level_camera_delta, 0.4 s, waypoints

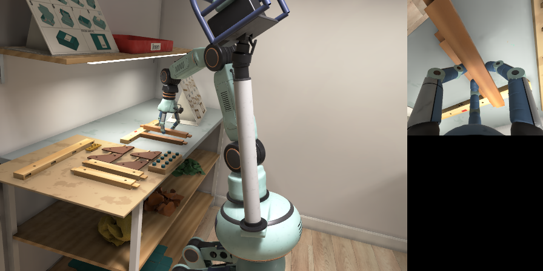R -125 463 1475, 0 100 -1, -97 0 -24, 35, tips 0 -23 146, 26 15 147, -21 10 146. Base. Camera 534, 4 31 95, 99 -12 0

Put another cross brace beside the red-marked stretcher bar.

R533502599501500500485t500504498i491495497m504501499
